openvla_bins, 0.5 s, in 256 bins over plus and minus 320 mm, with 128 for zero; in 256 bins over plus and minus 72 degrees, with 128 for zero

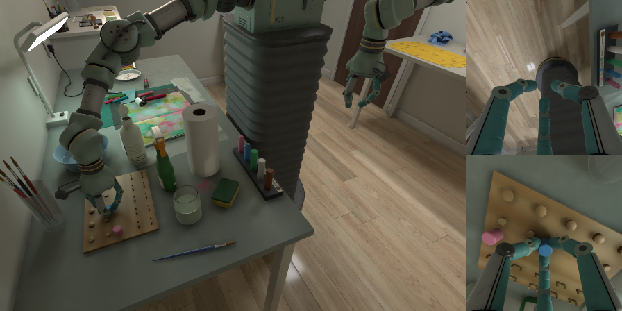R -374 158 776, 0 83 56, -29 -54 79, 17, tips 0 -15 146, 15 9 146, -14 9 146. L 363 -164 783, 0 76 65, -80 39 -46, 28, tips 0 22 147, 19 -11 147, -19 -11 146. Base. Camera 648, 0 -77 -64

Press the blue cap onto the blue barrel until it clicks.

146 117 107 130 110 116 4 128 128 128 128 128 128 128 128 128 128 128 128 128 128 128 50 128 128 128 128 128 128 128 128 128 128 128 128
